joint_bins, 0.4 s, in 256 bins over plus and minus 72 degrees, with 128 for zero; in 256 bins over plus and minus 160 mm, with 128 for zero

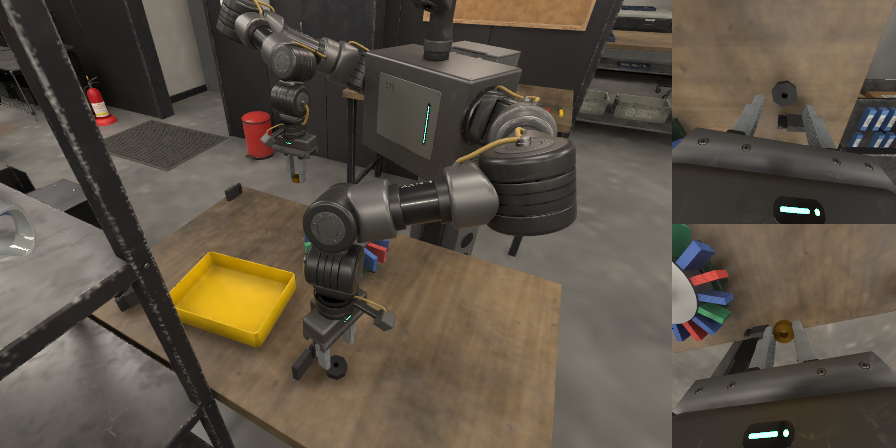R joints 118 19 -105 132 -69 16 -7, 387 -130 159, 0 0 -100, 48 -88 0, 25. L joints 105 37 -117 91 -72 12 68, 563 331 73, 0 0 -100, 96 27 0, 55. Torso joints 715. Base. Camera 768 651 641, -43 -67 -60, -83 55 -1

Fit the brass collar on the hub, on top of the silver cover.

127 103 133 112 130 131 139 0 128 128 128 128 128 128 128 127 128 128 128 128
